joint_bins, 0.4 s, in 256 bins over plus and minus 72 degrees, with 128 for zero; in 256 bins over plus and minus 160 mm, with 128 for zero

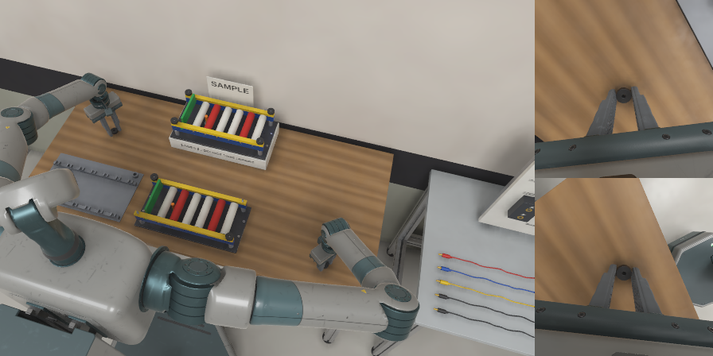R joints 50 77 -88 108 68 -58 -16, 415 -504 816, 0 0 -100, -80 60 0, 29. L joints 68 36 -90 48 85 -68 -107, 721 428 816, 0 0 -100, -87 49 0, 29. Torso joints 829. Base. Camera -145 -449 2235, 50 14 -86, 28 -96 1

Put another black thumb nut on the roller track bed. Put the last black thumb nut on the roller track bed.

129 129 129 130 129 126 128 33 129 130 128 132 127 126 131 33 128 128 128 128
